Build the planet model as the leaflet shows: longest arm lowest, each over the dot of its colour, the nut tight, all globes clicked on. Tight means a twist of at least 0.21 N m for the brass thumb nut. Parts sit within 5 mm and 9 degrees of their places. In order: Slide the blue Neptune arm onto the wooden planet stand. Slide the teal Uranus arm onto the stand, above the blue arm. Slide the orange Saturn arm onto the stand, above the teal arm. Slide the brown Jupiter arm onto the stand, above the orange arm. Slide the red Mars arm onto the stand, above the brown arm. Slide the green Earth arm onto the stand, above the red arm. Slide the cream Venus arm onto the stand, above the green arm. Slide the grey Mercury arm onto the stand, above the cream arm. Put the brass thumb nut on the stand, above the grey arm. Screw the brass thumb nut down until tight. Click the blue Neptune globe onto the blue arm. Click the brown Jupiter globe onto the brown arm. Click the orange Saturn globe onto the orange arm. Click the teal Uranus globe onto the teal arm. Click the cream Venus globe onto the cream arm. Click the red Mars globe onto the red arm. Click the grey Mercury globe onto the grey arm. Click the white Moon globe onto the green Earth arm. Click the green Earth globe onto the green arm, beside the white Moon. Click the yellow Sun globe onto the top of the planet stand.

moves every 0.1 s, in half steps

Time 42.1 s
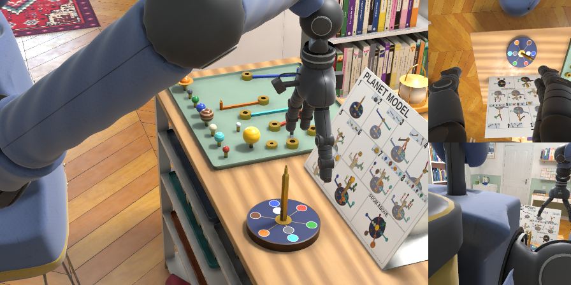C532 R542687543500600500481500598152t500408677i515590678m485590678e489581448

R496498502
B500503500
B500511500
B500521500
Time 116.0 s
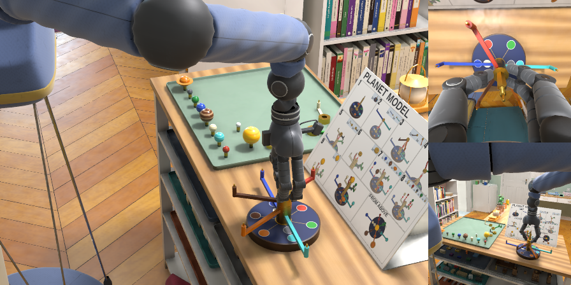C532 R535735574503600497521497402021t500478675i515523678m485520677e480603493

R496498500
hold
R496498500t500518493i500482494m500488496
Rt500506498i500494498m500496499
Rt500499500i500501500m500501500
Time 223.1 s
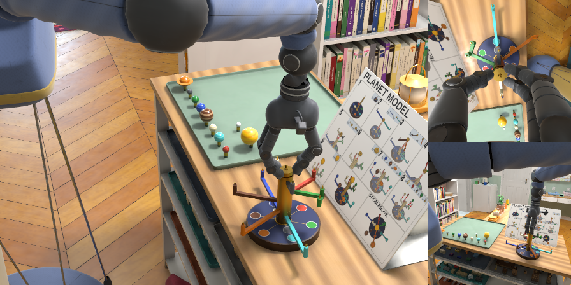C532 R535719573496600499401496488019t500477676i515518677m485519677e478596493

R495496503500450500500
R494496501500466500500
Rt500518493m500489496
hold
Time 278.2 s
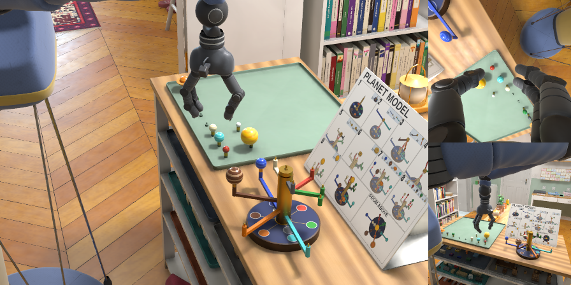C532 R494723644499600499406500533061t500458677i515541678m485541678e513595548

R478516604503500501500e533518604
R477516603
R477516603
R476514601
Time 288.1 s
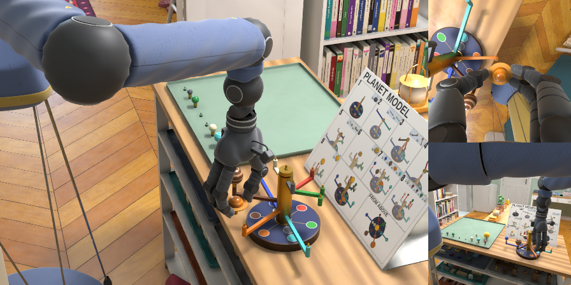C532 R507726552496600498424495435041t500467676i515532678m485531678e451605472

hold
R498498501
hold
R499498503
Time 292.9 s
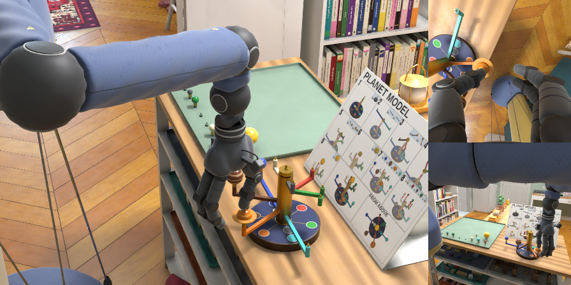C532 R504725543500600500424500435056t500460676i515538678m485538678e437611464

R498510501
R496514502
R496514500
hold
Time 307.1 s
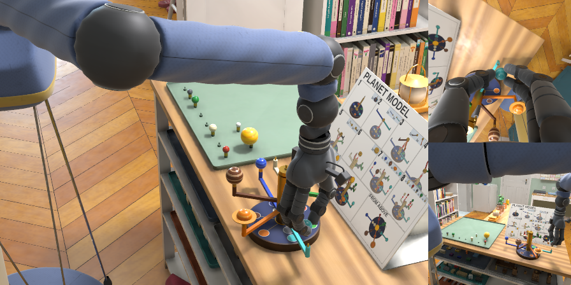C532 R543729537499600500424500435016t500481676i515518678m485519678e461603478

R497506504
hold
hold
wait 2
R499496503
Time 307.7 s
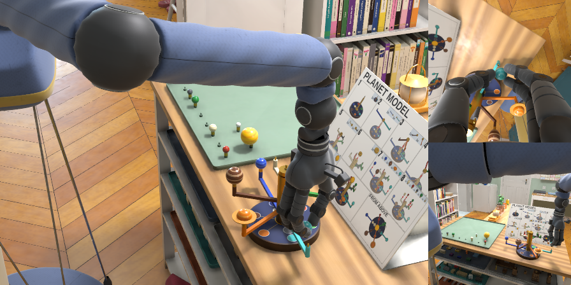C532 R543729537500600500424500435016t500481676i515518678m485519678e461603478

R499496503
hold
hold
R505506502
R509516500
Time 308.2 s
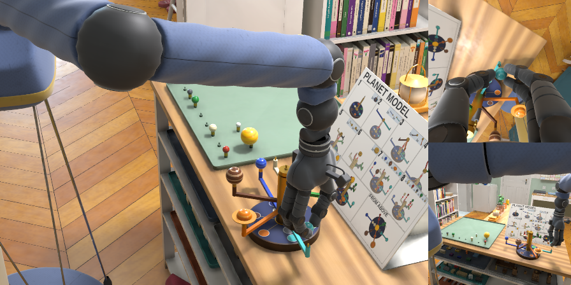C532 R544731538500600500424500435016t500481676i515518678m485519678e462603479

R507520501
R501518502
R498514501e505520502
R498508501e502522499
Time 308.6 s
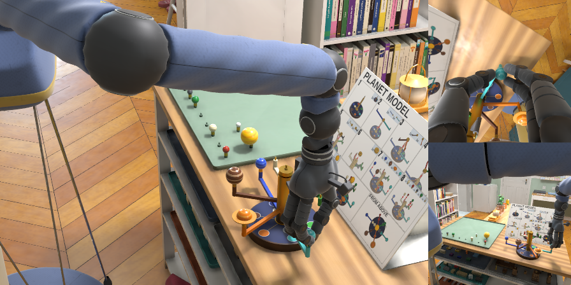C532 R545735537500600500424500435016t500481676i515518678m485519678e464606480

R498504501e498518496
hold
Rt500509497m500490496
hold
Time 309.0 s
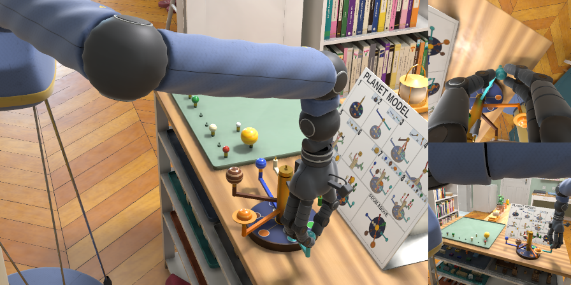C532 R545736537500600500424500435016t500481676i515518678m485519678e464607479

R496496502
hold
hold
R496496500
hold
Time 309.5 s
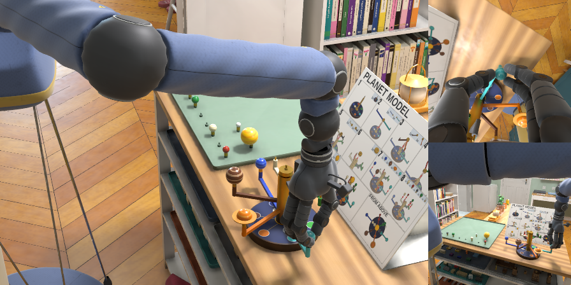C532 R545736537500600500424500435016t500480676i515518678m485519678e463608479

R496496502
hold
hold
R496502502t500512496i500492498m500489496
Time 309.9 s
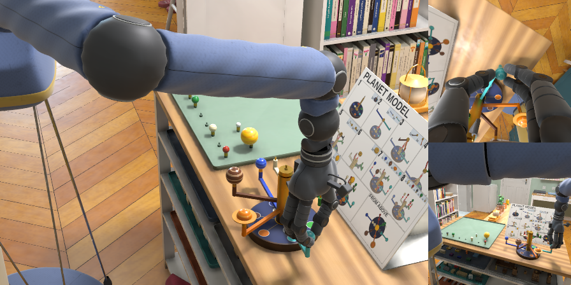C532 R545736537500600500424500435016t500480676i515518678m485519678e463608479

R496508502
R496512502
R496514502t500512495
R498514501
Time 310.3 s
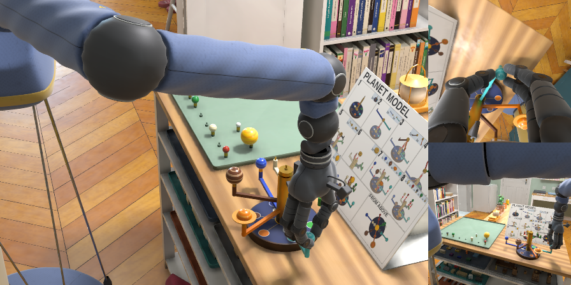C532 R545737537500600500424500435015t500480676i515517678m485518678e464608479

hold
Rt500513495i500492497m500490497
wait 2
R496500500
R496488500
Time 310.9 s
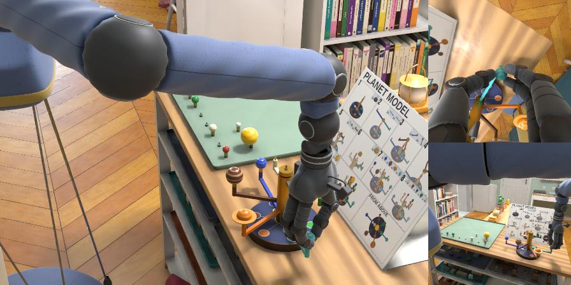C532 R545737537500600500424500435015t500481676i515517677m485519678e464608479

R496488502
hold
R496490502
hold
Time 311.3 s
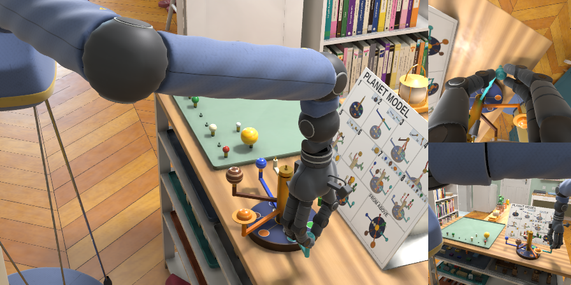C532 R545736537500600500424500435014t500481676i515517677m485519678e463608479

hold
hold
R496488502
R496480502
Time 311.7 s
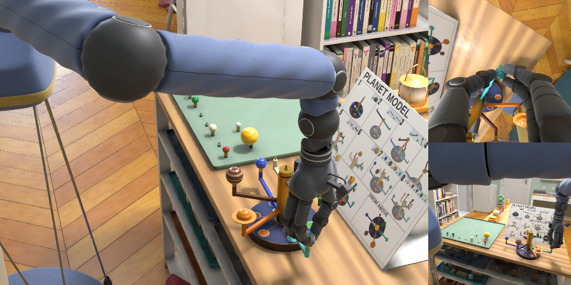C532 R545735537500600500424500435010t500483675i515515677m485516677e463608479

R496478502t500508497i500495498m500493497
R498480501t500500501i500499500m500498499
R499486503m500502501
Ri500501501m500501501
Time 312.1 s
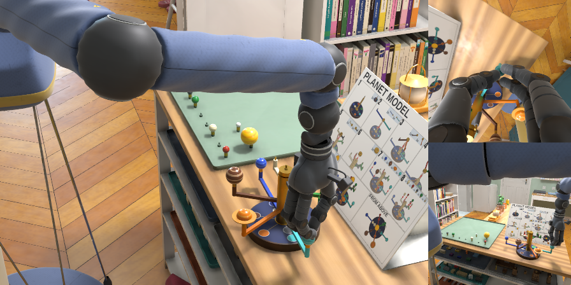C532 R545731537500600500424500435000t500489674i515511676m485511676e462607478

Rt500495502i500504502m500504502
Rt500500501i500501501m500501501
Rt500496502i500502502m500502502
Rt500494501i500504501m500504501
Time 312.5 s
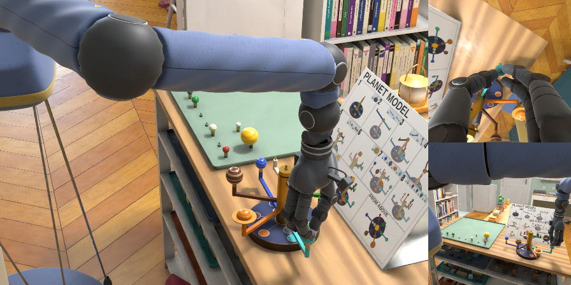C532 R545731537500600500424500435006t500486676i515514678m485514678e462607478

Rt500488501i500510501m500510501
Rt500487500i500513500m500513500
Rt500490500
hold
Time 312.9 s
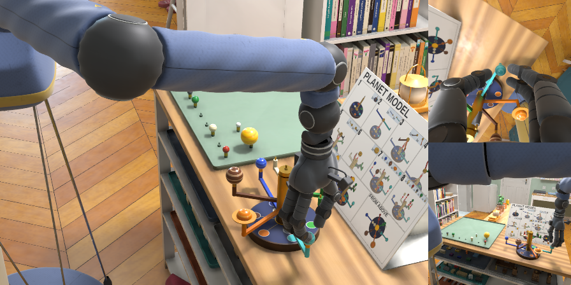C532 R545731537500600500424500435032t500472676i515526678m485526678e462607478

hold
hold
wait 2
R496516502
R496532502
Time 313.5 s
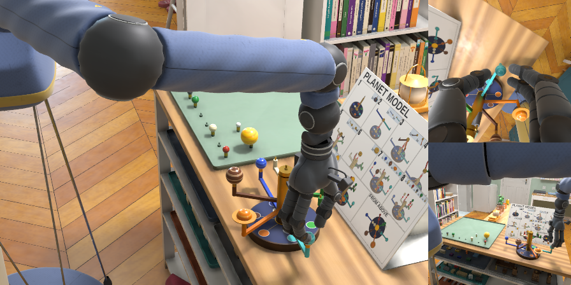C532 R545733537500600500424500435034t500471676i515527678m485528678e463607479

R498528501e513508509
R499514503
R498502501
R496498502
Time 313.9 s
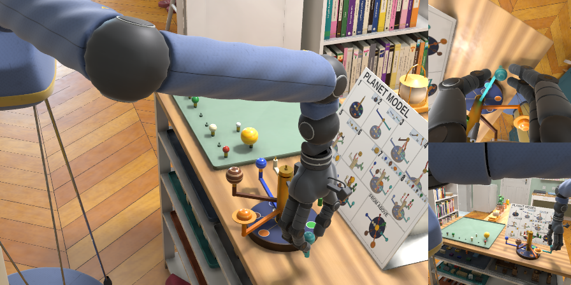C532 R545738537500600500424500435034t500471676i515527678m485528678e464608479

hold
hold
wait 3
R499496503
hold
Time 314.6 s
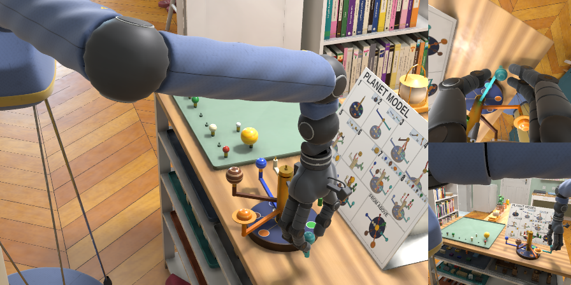C532 R545738538500600500424500435034t500471676i515527678m485528678e464608479

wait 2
Rt500508500i500492500m500492500
Rt500511500i500488500m500488500
Rt500505500i500497500m500497500
Rt500502499i500498499m500498499
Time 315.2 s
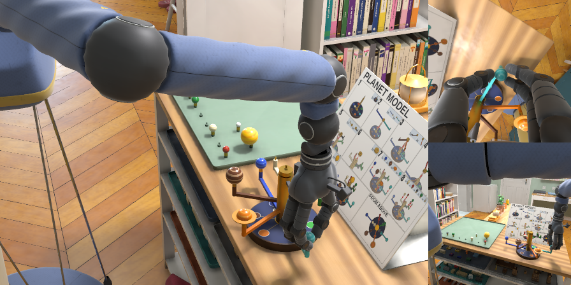C532 R545738537500600500424500435020t500478677i515521679m485521678e464608479

Rt500504498i500496498m500496498
Rt500508497i500493498m500493498
R498496501i500494498
Rt500508497i500493498m500493498
R498494501
R498490501
hold
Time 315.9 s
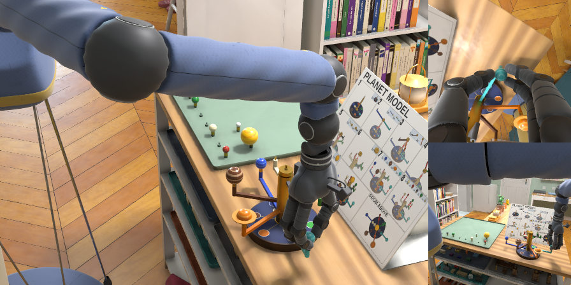C532 R545737537500600500424500435018t500480676i515519677m485520678e464608479

R499490503m500493498
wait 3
Rt500504499i500497499m500496499
Rt500499500i500501500m500500499
Rt500498500i500502500m500501500
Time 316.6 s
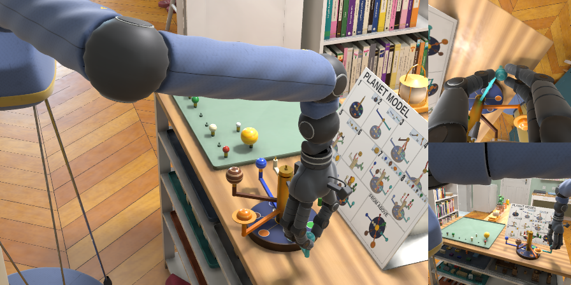C532 R545737537500600500424500435019t500480676i515520678m485521678e464608479

Rt500497500i500503500m500503500
Rt500496500i500503500m500504500
Ri500503500
Rt500497500i500503500
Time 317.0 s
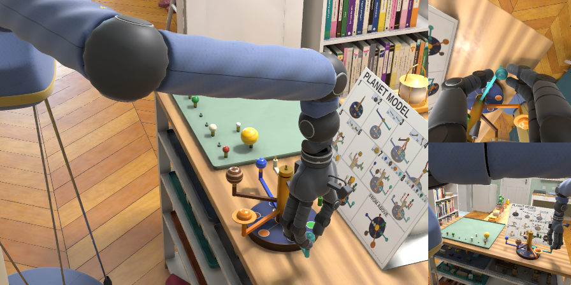C532 R545737538500600500424500435027t500475676i515524678m485525678e464608479

Rt500498500
R496488502t500498501i500502500m500501500
R496476502
R496456502
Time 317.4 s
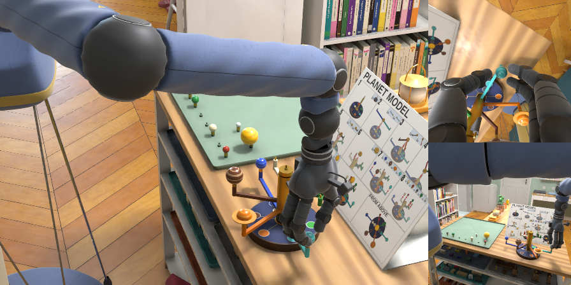C532 R545733537500600500424500435031t500473677i515526678m485526678e463607479

R495440504t500499500
R494424514e492476497
R489412532e500470504
R481414552e507468510
